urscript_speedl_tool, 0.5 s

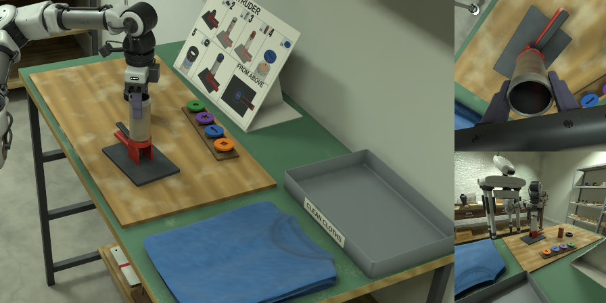R -156 917 1551, 0 100 0, 10 0 100, 50. Base. Camera 1087, 3 55 83, 100 -5 0

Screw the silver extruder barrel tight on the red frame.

speedl(in_tool([0.001, 0.000, 0.001, 0.01, 0.00, 2.07]), a=5)
rq_move(170)
set_base([0.000, 0.000, 0.000])
